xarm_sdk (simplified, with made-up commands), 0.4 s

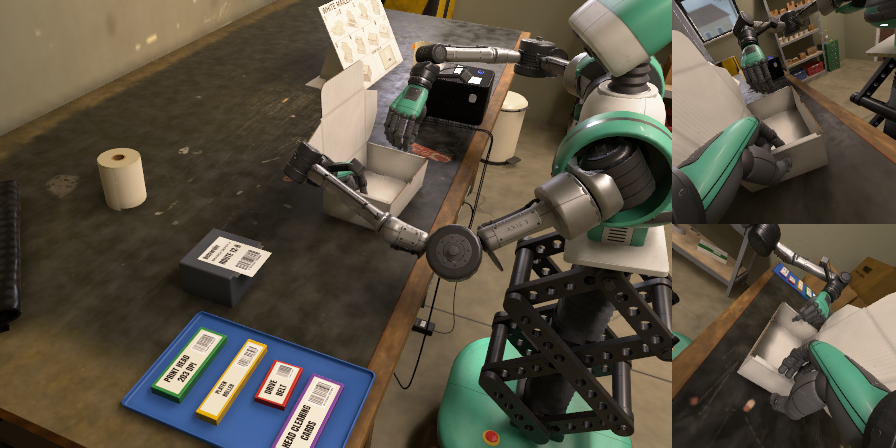R 475 -96 99, 1 7 -100, 13 99 7, 31, tips 15 24 125, 20 70 125, 5 70 125, -12 71 121, -27 72 109. L 505 161 63, -32 -20 -92, 2 97 -22, 0, tips 14 -42 122, 16 -60 125, 6 -45 62, -11 -42 53, -22 -42 51. Base. Camera 205 1149 748, 27 -76 -59, -93 -37 5
right.set_servo_cartesian([474.6, -96.4, 99.3, 176.1, 0.1, 172.7])
right.set_gripper_position(277)
right.move_thumb(15.1, 24.0, 124.6)
right.move_index(20.5, 70.2, 125.3)
right.move_middle(4.5, 70.2, 124.9)
right.move_ring(-12.0, 70.9, 121.1)
right.move_little(-27.4, 72.2, 109.3)
left.set_servo_cartesian([504.6, 161.1, 63.3, -166.5, -18.0, 174.4])
left.set_gripper_position(0)
left.move_thumb(14.3, -42.1, 122.3)
left.move_index(15.8, -60.3, 125.5)
left.move_middle(6.2, -44.8, 62.3)
left.move_ring(-11.0, -42.3, 53.4)
left.move_little(-22.5, -42.1, 50.5)
base.move(0.0, 0.0, 0.0)

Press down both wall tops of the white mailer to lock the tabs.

right.set_servo_cartesian([478.4, -95.0, 85.3, 176.1, 0.1, 172.2])
right.set_gripper_position(278)
right.move_thumb(15.3, 24.3, 123.8)
right.move_index(21.6, 70.3, 125.0)
right.move_middle(4.6, 70.2, 124.9)
right.move_ring(-12.0, 70.7, 121.1)
right.move_little(-27.5, 72.4, 109.3)
left.set_servo_cartesian([506.6, 161.4, 56.4, -171.9, -15.9, 176.5])
left.move_thumb(16.9, -53.4, 117.9)
left.move_index(18.4, -42.9, 119.0)
left.move_middle(6.2, -44.8, 62.5)
left.move_ring(-10.8, -43.5, 55.8)
left.move_little(-21.7, -42.1, 50.9)
base.move(0.1, 0.0, 0.0)
